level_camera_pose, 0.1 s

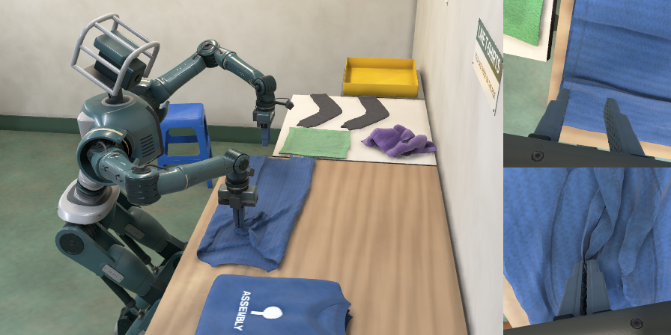R -60 1001 1590, 1 100 1, 98 -1 -19, 3. L 31 940 2048, 0 100 -1, -19 -1 -98, 40. Base. Camera 1836, -1 46 89, 100 2 0
R485750648501600501598499481003 L508735762500600499481499402040 B500500500

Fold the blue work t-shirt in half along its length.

R485747648504600501598496481001
